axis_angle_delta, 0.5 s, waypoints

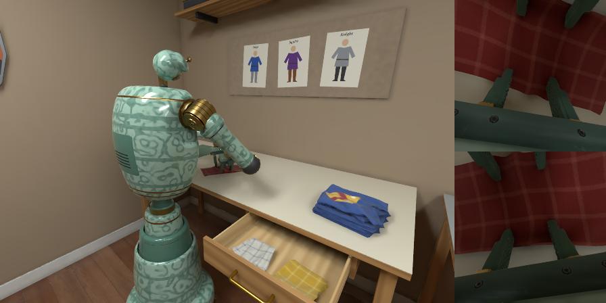R 437 -40 819, 16 35 -92, 90 -43 -1, 52. L 480 46 819, -13 -26 -96, -90 44 0, 52. Base. Camera -505 -884 1320, 72 63 -29, 66 -75 -1

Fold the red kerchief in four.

right position: 0.0 0.0 -0.8
left position: -0.1 0.0 -0.8; rotation: -0.92 -0.31 0.23 0.2
base: 0.0 0.0 0.0
